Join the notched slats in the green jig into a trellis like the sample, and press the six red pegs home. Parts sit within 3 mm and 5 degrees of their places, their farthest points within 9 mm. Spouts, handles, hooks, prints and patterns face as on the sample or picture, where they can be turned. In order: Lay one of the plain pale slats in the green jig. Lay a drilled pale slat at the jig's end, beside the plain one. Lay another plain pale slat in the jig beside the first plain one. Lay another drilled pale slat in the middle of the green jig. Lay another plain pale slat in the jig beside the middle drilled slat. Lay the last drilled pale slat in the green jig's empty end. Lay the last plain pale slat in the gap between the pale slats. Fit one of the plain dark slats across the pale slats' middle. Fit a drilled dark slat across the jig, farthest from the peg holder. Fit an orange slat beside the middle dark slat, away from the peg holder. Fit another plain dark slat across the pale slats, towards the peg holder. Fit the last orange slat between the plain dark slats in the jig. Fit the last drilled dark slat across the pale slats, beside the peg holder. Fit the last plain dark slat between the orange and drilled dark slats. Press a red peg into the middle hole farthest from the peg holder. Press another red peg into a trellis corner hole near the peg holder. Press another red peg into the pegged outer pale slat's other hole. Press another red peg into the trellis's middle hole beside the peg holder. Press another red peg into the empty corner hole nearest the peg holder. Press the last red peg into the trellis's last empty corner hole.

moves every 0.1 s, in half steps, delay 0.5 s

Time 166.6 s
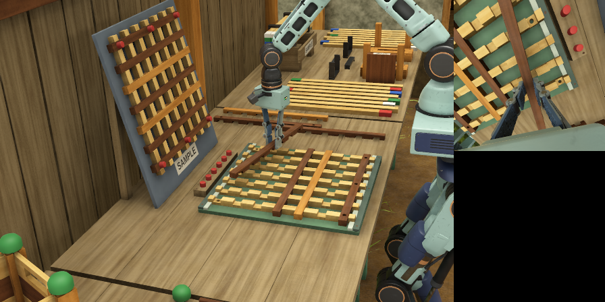C524 R526692689500600500414500551021e590561691

R490516484499500502500
hold
hold
hold
R502504501
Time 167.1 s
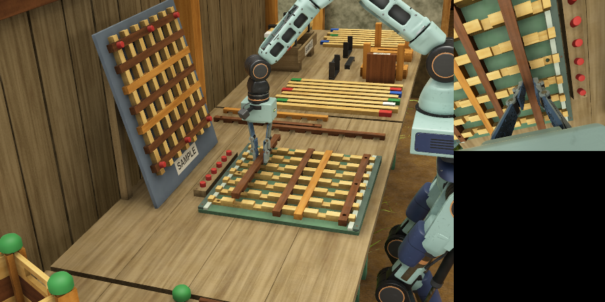C524 R516696673500600500407500536021e581568684

R502508501
R500510500
R500510500
R500510500
R500510500
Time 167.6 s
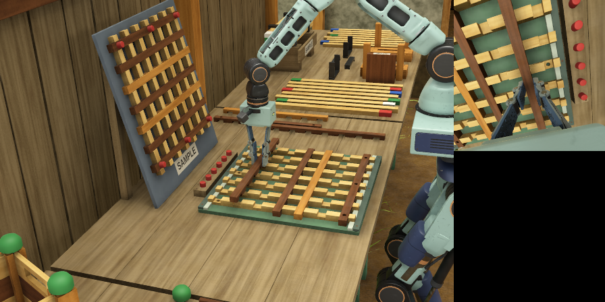C524 R516697672499600500407499537021e581568684

R500512500500498500500
R500516500
R500518500
R500516500
R500512500500500500500
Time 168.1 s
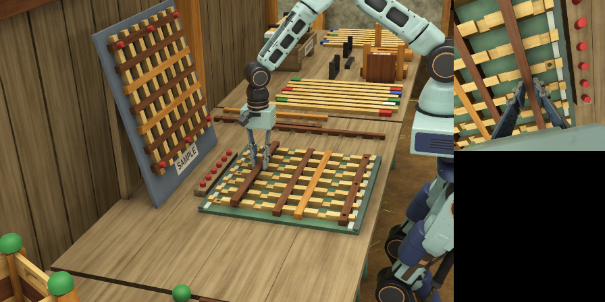C524 R516700672499600500407499537021e580570684

hold
hold
R500502500500500500513
hold
hold
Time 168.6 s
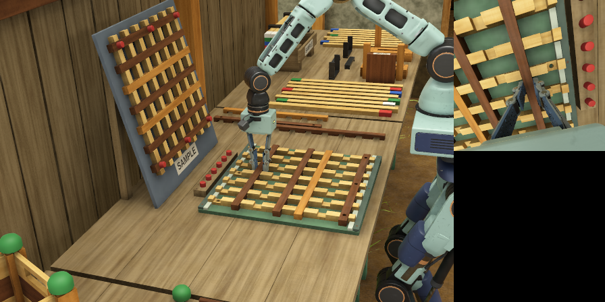C524 R516703672499600499407499536021e578572685

hold
R500496500
R500482500
R501464503
R502450510500502500500
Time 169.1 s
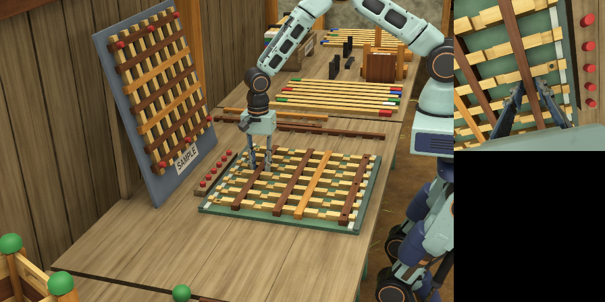C524 R516704672499600499407500536034e578572685

R505446521500506500500
R511460544500514500500
R516480566500522500500
R516492582498530499500
R519498586498534499500
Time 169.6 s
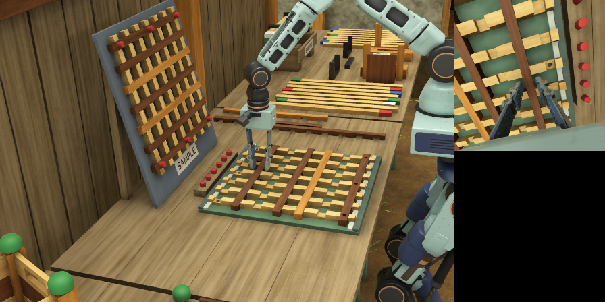C524 R516697673499600499407499536034e581568685

R520500589501536498500
R520502589501536498500
R518502588500536500500
R520502589500536500500
R520500589500536500500
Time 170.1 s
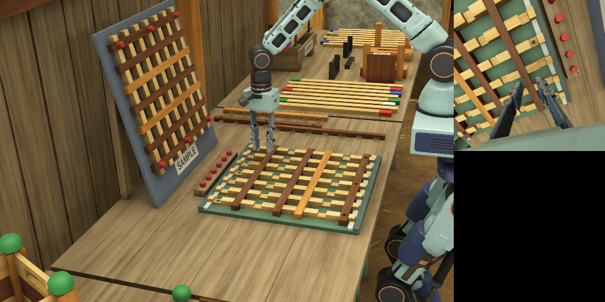C524 R520691691499600499417500556034e588563692

R521500587500536500500
R519500586503536499500
R520500589503536499500
R519500590500536500500
R519500590500536500500
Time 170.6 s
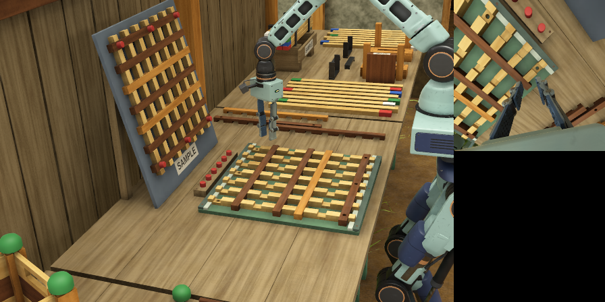C524 R526691716499600499442500581034e592564700

R518500588500538500500
R520500589500538500500
R522500590500536500500
R521500587503534499500
R517500585503536499500
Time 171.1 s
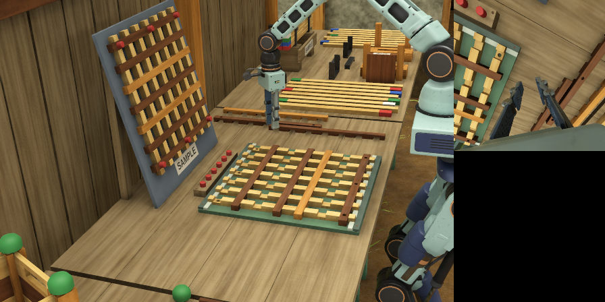C524 R531691740499600499473500596034e594568708

R520502589500538500500
R519502590500536500500
R519502590502534501500
R519504590502528501500
R520510584500518500500
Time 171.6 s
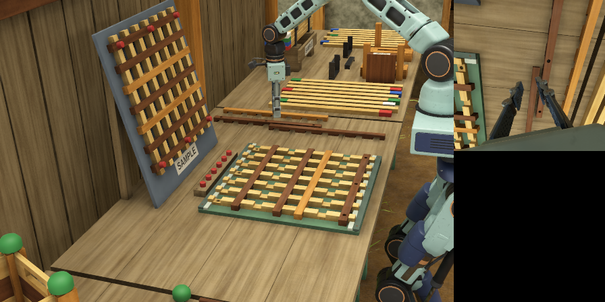C524 R537691764500600500508500600034e596576717

R516516566
R509518540502502501500
R503512520
hold
hold
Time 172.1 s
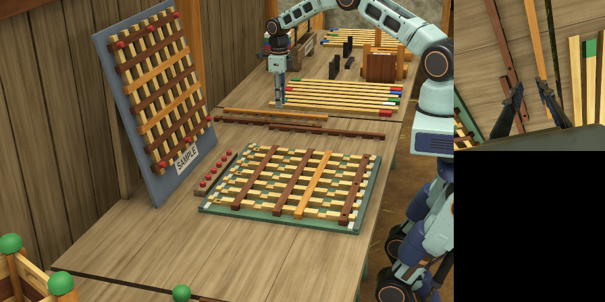C524 R543692789499600499535501594034e597590728

hold
hold
hold
R497514501
R496528500
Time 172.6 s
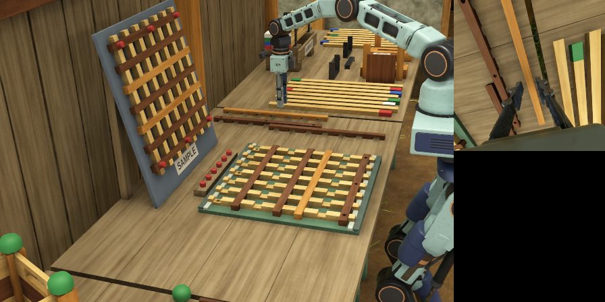C524 R544695795499600500536501593034e597596730

R496540498
R500540500
R502536501
R499528502
R500516500
hold
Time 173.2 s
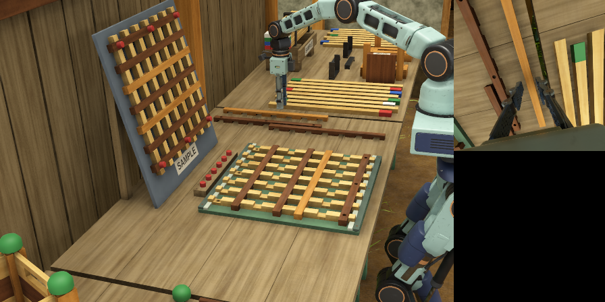C524 R543699794499600500536501593034e596599731

hold
R500500500501500498477
hold
R498500499500500500500
hold
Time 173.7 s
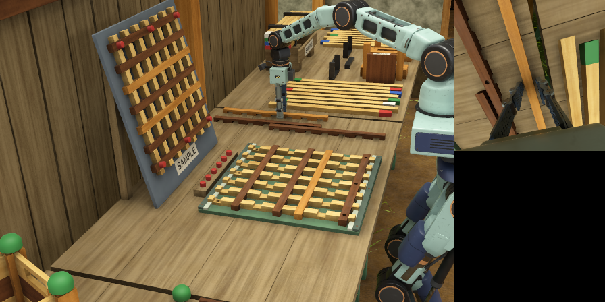C524 R543706794499600500536501593034e596603732

hold
hold
R500496500
R500480500
R501462498
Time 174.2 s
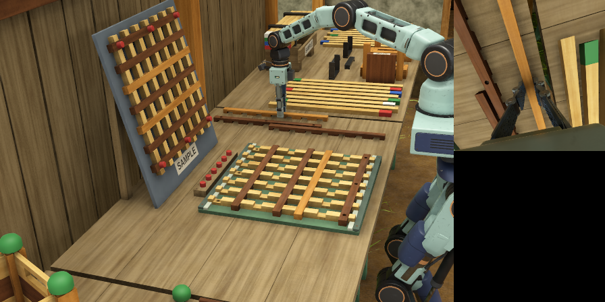C524 R543706794500600500536500593021e595603731

R503444495500498500500
R504440484500496500500
R509454460500490500500
R513474435498482499500
R516488416498474499500
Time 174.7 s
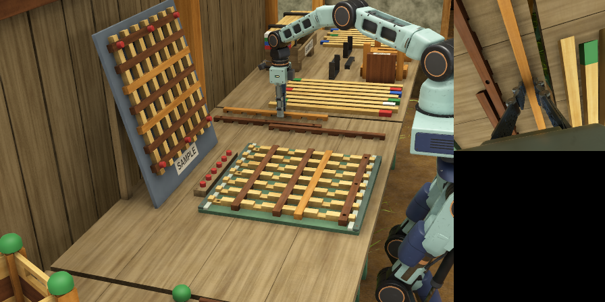C524 R543703794499600500536500593021e596600731

R519496406498468499500
R520498400498464499500
R520500403498462499500
R520500403498462499500
R519500402498462499500
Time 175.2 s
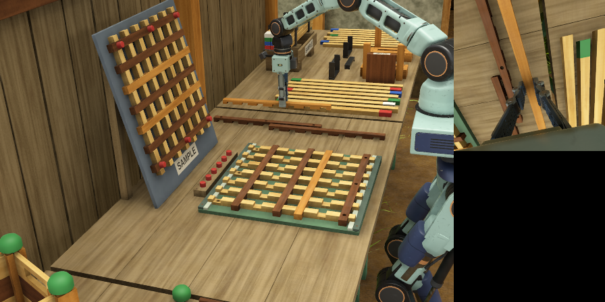C524 R546692784499600500526500596021e599581724

R514498402498464499500
R510500402498464499500
R504500403498462499500
R501500402498462499500
R496498402500464500500
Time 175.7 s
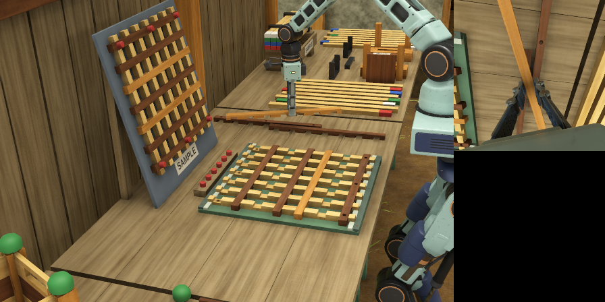C524 R551692757499600500492500600021e604564713

R490498401500464500500
R485498402498462499500
R481500405498462499500
R475500404498464499500
R470500409500464500500
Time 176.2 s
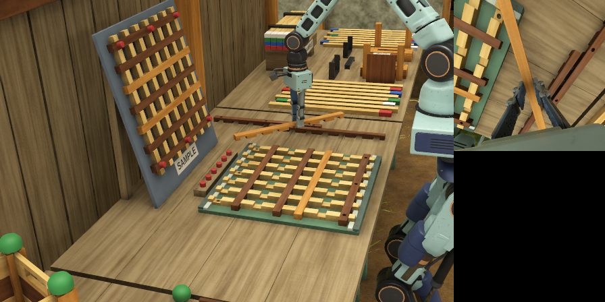C524 R552692730500600500457500590021e605556703

R466500409499462502500
R462500411499464502500
R459500409498464499500
R456502410498466499500e469516477
R455506412499474502500e467520476
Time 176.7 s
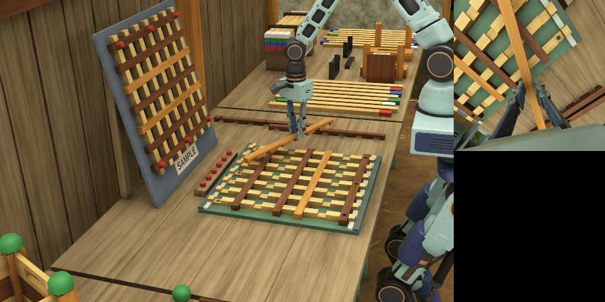C524 R547692703500600500428500570021e601553693

R460512419499482502500
R470518440499490502500
R481522463
R492514485
R497504496
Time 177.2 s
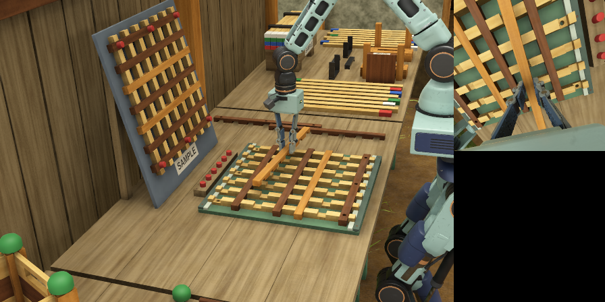C524 R536692678500600500409500542021e592557685

hold
hold
R500504500
R501508498
R500510500
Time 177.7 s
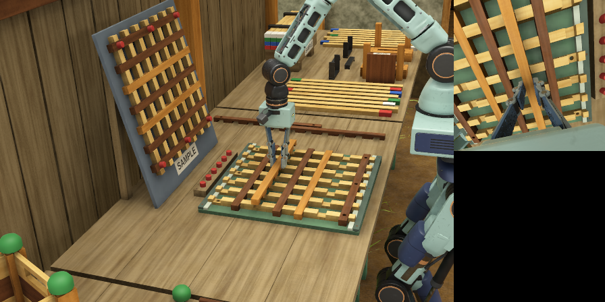C524 R530696666500600500407500536021e587561682

R502510501
R500512500
R500512500
R500512500
R500516500
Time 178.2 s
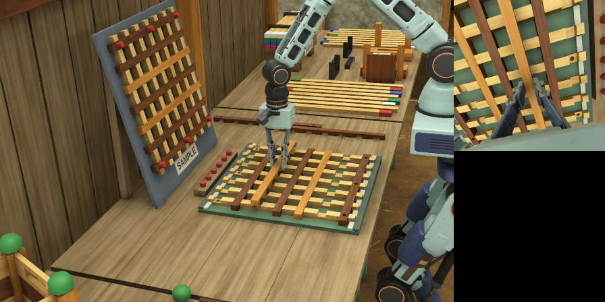C524 R530698666499600499407500536021e586562682

R500518500
R500518500
hold
hold
R500504500500500500513
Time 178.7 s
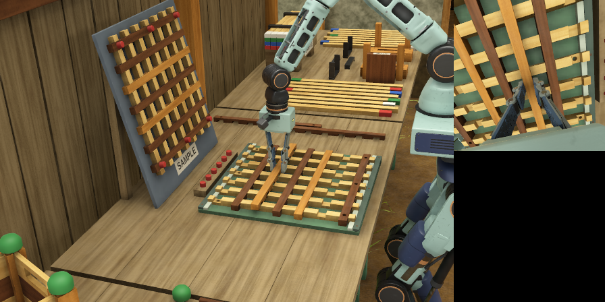C524 R530701666499600500407499536021e584563682

hold
hold
hold
R500494500
R500480500
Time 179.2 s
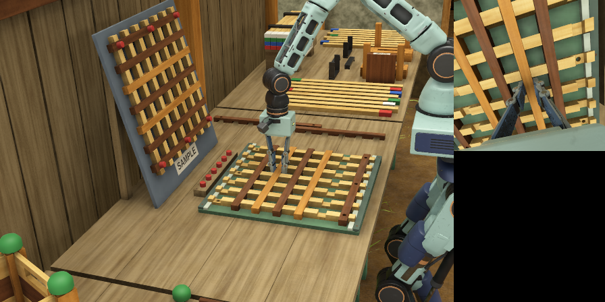C524 R530703666499600499407500536021e583565682

R499462502
R499446511500504500500
R498440526500510500500
R497456550500518500500
R494478569500528500500
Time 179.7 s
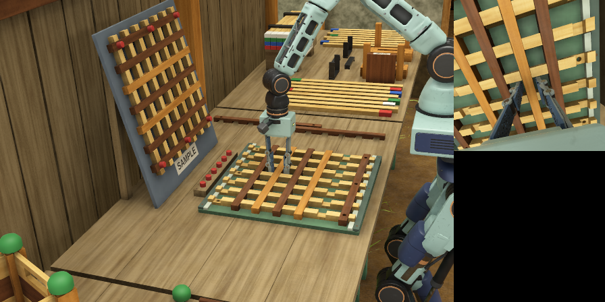C524 R530703666499600499407500536034e583565682

R492492581498534499500
R493498584499536497500
R491500588501538498500
R491502588502540501500
R492502586500540500500
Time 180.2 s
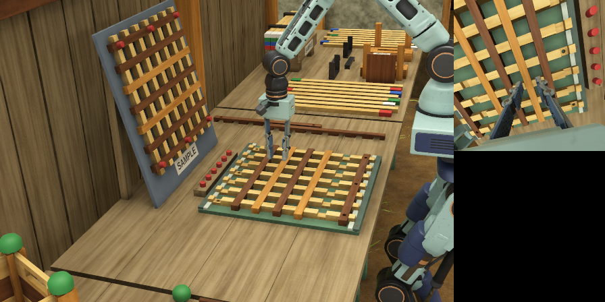C524 R529690674499600500411499546034e591557685

R494500587500538500500
R493500584502536501500
R493500584502538501500
R491500588500538500500
R491500588500538500500
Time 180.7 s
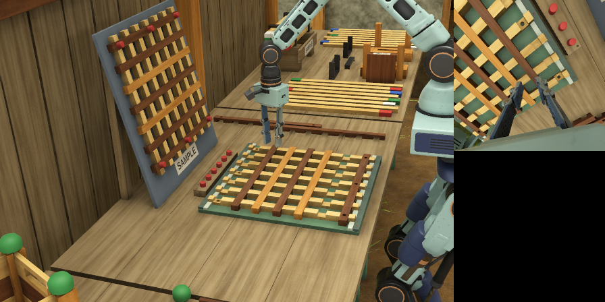C524 R527690698499600499433500574034e592561694

R492502586502538501500
R492500586502538501500
R494500587501538498500
R491500588500538500500
R491502583502538501500
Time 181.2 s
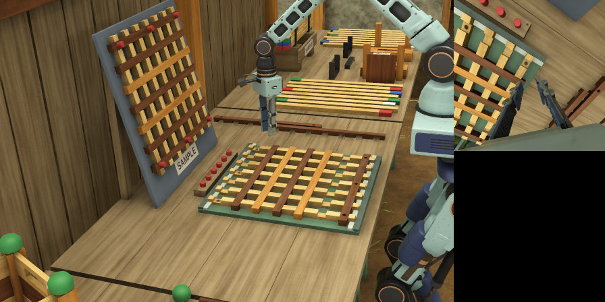C524 R525690722500600499464501593034e591566701

R493500584502538501500
R491500588502538501500
R490502589502538501500
R490506589500532500500
R492510590500524500500
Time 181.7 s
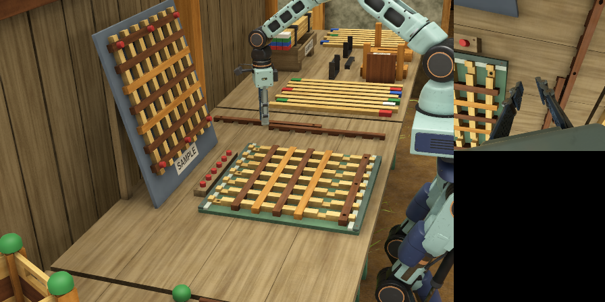C524 R523690746500600499499501600034e589576709

R494516573502514501500
R494518546
R495510522
R498504508
hold
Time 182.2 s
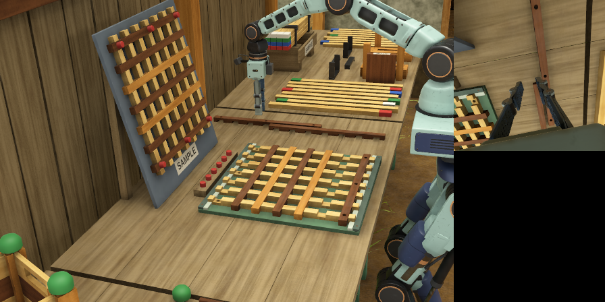C524 R521690770500600499533501595034e586595719

hold
R498514499
R496528498
R496540498
R497540501
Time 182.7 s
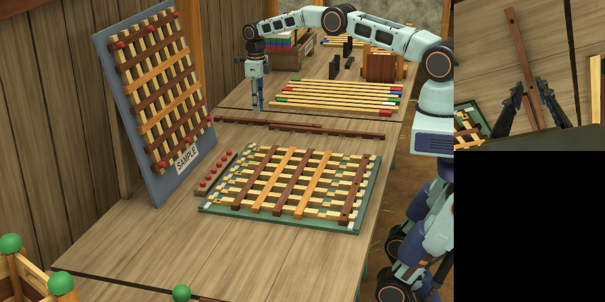C524 R521693779499600500536501593034e585604722

R500536500
R500528500
R500516500
hold
hold
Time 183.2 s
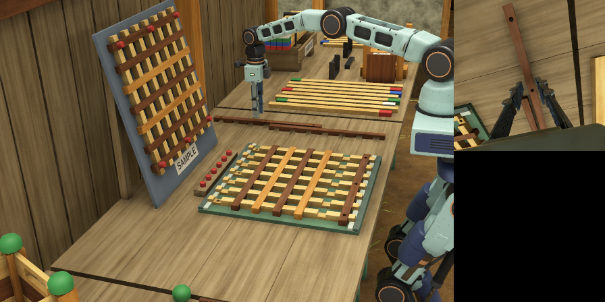C524 R520700779500600500536500593034e584609722

R500498500500500500477
hold
hold
hold
hold
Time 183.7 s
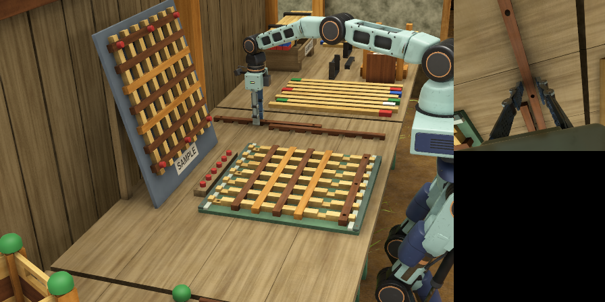C524 R520705779499600500536500593034e584611723

hold
R500498500
R500482500
R502460501
R507442499500498500500
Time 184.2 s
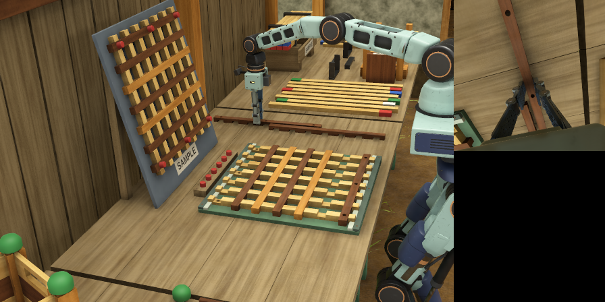C524 R520705779499600500536500593021e584611723

R514438494500496500500
R531454487498492499500
R549476478498486499500
R564492458498476499500
R568496438500468500500
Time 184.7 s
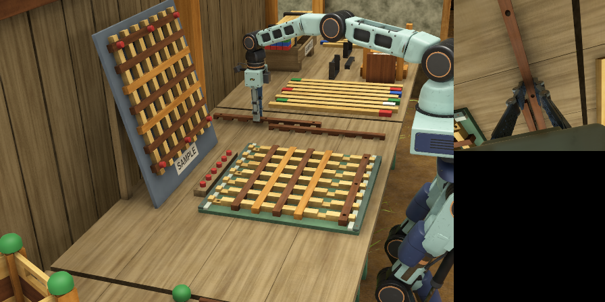C524 R520699779499600500536500593021e585605722

R555498418501462498500
R534500407499462497500
R508502401497464496500
R491502399497464496500
R476500398499462497500
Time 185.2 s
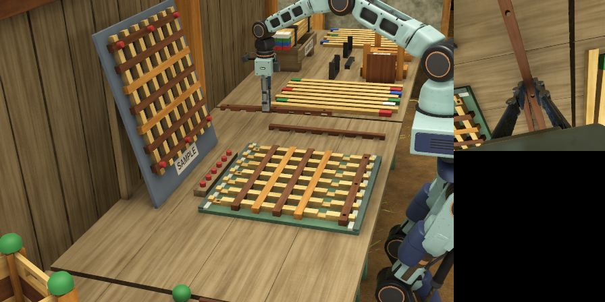C524 R532691772499600500522500598021e594580719

R468500405498462499500
R460500406498462499500
R459500409498464499500
R454498409500462500500
R456500410500462500500
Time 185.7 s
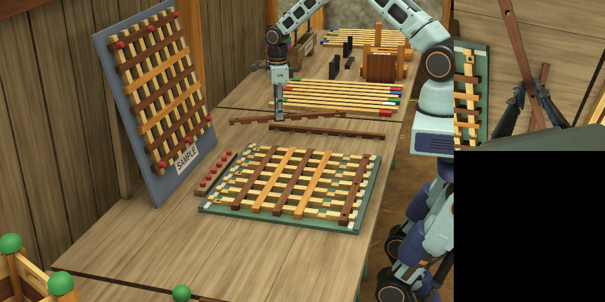C524 R536691746499600500486499599021e596567708

R456500410500464500500
R456500410499464502500
R456498410499464502500
R456498410500464500500
R456500410500462500500
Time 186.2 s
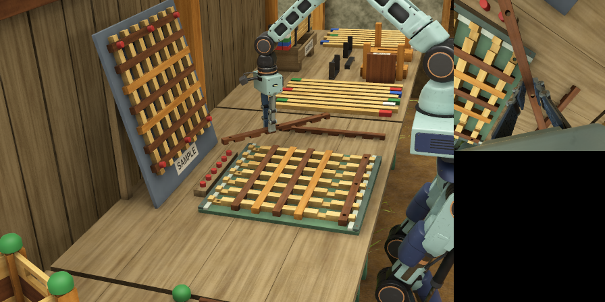C524 R525690720500600500451500587021e590566699

R456500410500462500500
R455500408499462502500
R455500408499464502500
R457506413500474500500
R459514418500484500500
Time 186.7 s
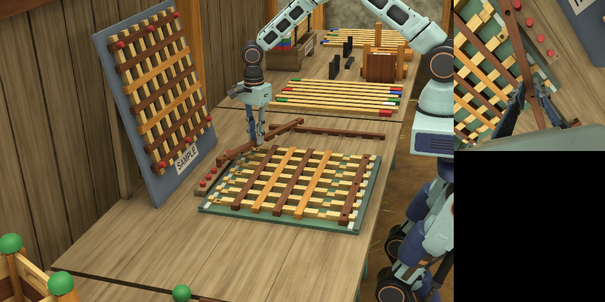C524 R512690695500600500424500565021e583569690

R469522437499490502500
R482522461
R490514484
hold
hold
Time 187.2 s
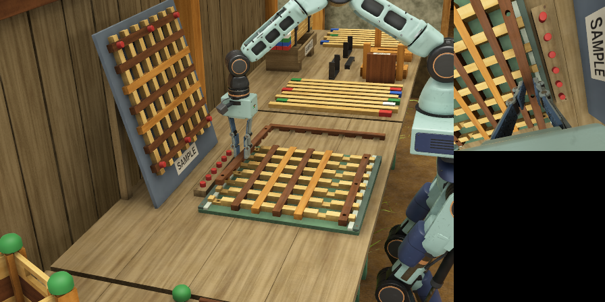C524 R500691671500600500408500539021e574577680

hold
R503504499
R504508497
R504510497501500498500
R501510498
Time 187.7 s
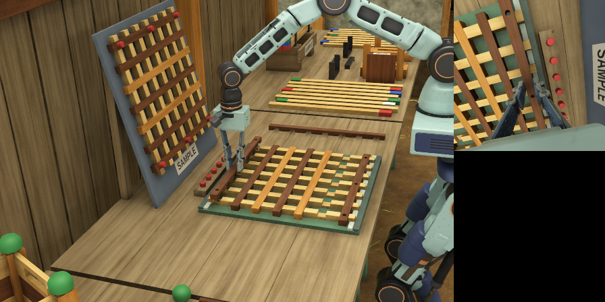C524 R496695663499600500407499536021e571580677

R500510500
R499510502
R501512503
R500516500
R500518500
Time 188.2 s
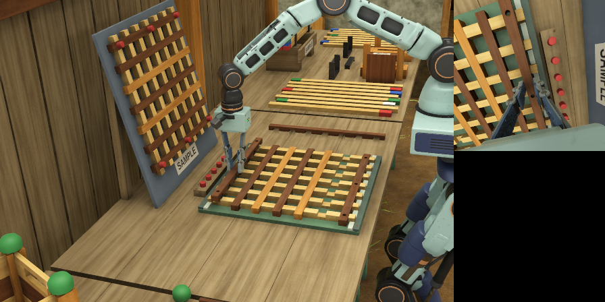C524 R497697663500600500407500536021e571581677

R500520500
hold
hold
R500508500
R500498500e504496509
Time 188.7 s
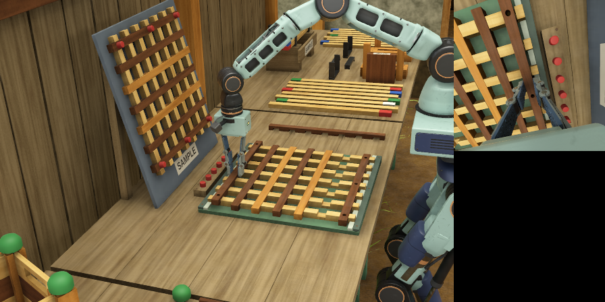C524 R497699663500600500407500536021e570583677

R500496500
R499494502
hold
hold
hold
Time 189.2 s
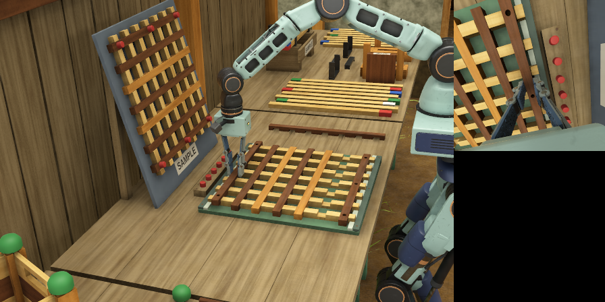C524 R497700663500600500407500536021e570583677

hold
R500500500
R500502500
R500504500
R500506500
R500506500
hold
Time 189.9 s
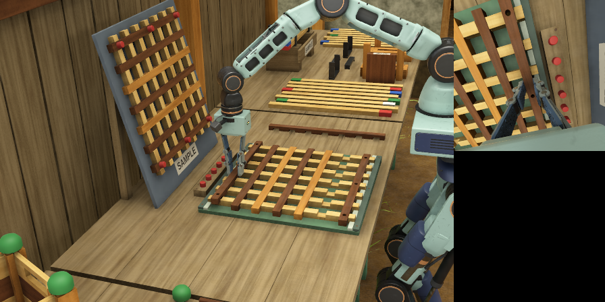C524 R497699663499600499407500536021e570582678

hold
hold
hold
R500504500
R500508500
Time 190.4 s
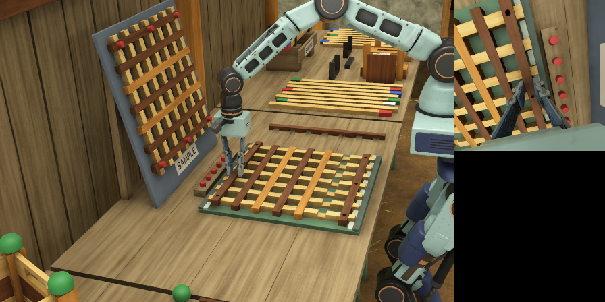C524 R497700663500600500407500536021e570583678

R500510500
R500508500
hold
hold
R500504500500500500513
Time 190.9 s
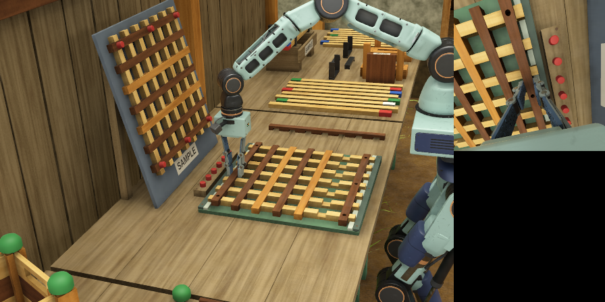C524 R497701663499600500407499536021e570584678

hold
hold
hold
R500492500
R500472500
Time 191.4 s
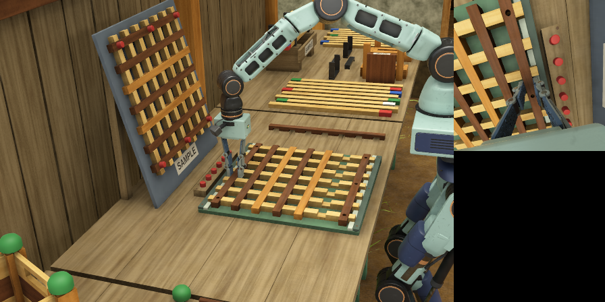C524 R497702663500600500407500536022e569584678

R504454505500502500500
R513448514500504500500
R527458532500512500500
R542476550498522499500
R553494563498530499500
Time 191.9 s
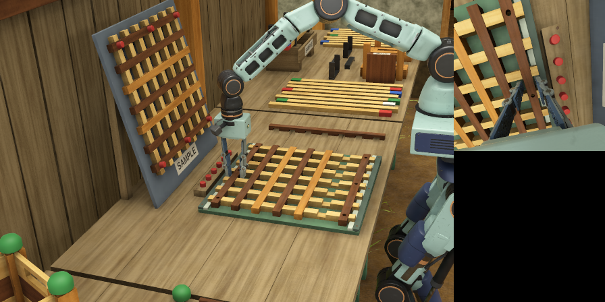C524 R497699663500600500407500536034e570582678

R558500568500536500500
R558500568501540498500
R556500567499538497500
R556500567498538499500
R559500568500538500500
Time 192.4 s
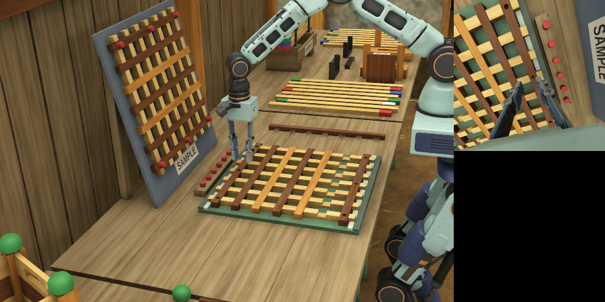C524 R505691673499600500414499550034e578571683

R557500565501538498500
R558500568501540498500
R556500567500538500500
R556500567501536498500
R558502568499538497500
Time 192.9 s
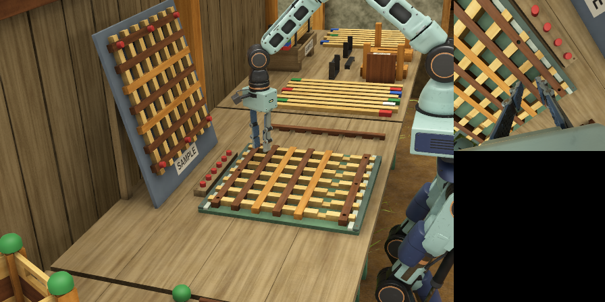C524 R521691692499600499438500578034e588562689

R556500567498538499500
R558500568500540500500
R558500568501540498500
R557500565501538498500
R556500567500538500500
